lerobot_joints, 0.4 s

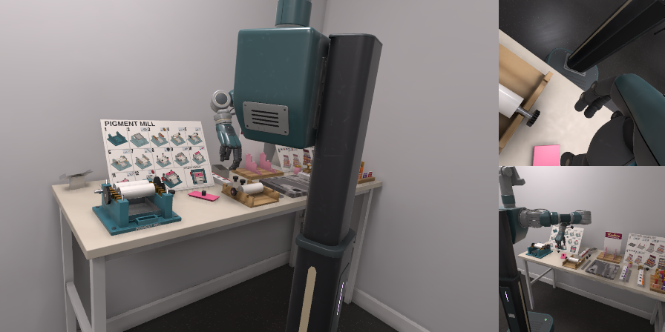R joints 91 67 -107 116 104 -84 -116, 369 -248 955, 23 -7 -97, -93 29 -24, 52, tips 15 13 124, 24 80 125, 6 80 126, -10 40 66, -21 39 59. Torso joints 762. Base. Camera -265 636 1213, 51 -83 -24, -84 -54 9
{"j1.pos": 90.5, "j2.pos": 66.9, "j3.pos": -107.4, "j4.pos": 116.4, "j5.pos": 103.5, "j6.pos": -84.3, "j7.pos": -116.0, "grip.pos": 54, "thumb_x.pos": 14.9, "thumb_y.pos": 13.2, "thumb_z.pos": 124.4, "index_x.pos": 23.7, "index_y.pos": 80.3, "index_z.pos": 125.5, "middle_x.pos": 6.4, "middle_y.pos": 80.3, "middle_z.pos": 125.7, "ring_x.pos": -10.0, "ring_y.pos": 40.1, "ring_z.pos": 65.8, "little_x.pos": -21.1, "little_y.pos": 38.7, "little_z.pos": 59.3, "t1.pos": 762.1, "forward.pos": 0.0, "left.pos": 0.0, "turn_left.pos": 0.0}

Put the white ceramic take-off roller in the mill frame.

{"j1.pos": 88.0, "j2.pos": 75.1, "j3.pos": -107.3, "j4.pos": 105.4, "j5.pos": 108.9, "j6.pos": -95.8, "j7.pos": -133.9, "grip.pos": 54, "thumb_x.pos": 15.0, "thumb_y.pos": 13.0, "thumb_z.pos": 124.4, "index_x.pos": 23.7, "index_y.pos": 79.9, "index_z.pos": 125.5, "middle_x.pos": 6.3, "middle_y.pos": 80.2, "middle_z.pos": 125.6, "ring_x.pos": -10.1, "ring_y.pos": 40.3, "ring_z.pos": 65.8, "little_x.pos": -20.8, "little_y.pos": 38.6, "little_z.pos": 59.2, "t1.pos": 762.1, "forward.pos": 0.0, "left.pos": 0.0, "turn_left.pos": 0.0}
